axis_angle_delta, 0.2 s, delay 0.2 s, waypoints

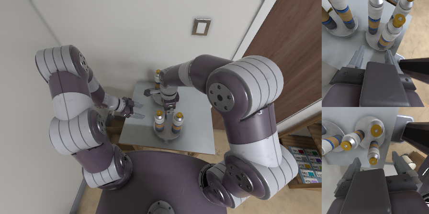R 357 18 286, 1 0 -100, -96 -28 -1, 94. L 377 164 207, 24 -66 -71, -94 -34 -1, 62. Base. Camera 12 10 842, 54 6 -84, 12 -99 0

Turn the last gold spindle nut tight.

right position: -1.0 -7.3 1.3; rotation: -0.02 0.01 1.00 17.6
left position: 0.0 0.0 0.0; rotation: 0.07 0.53 -0.84 0.3
base: 0.0 0.0 0.0
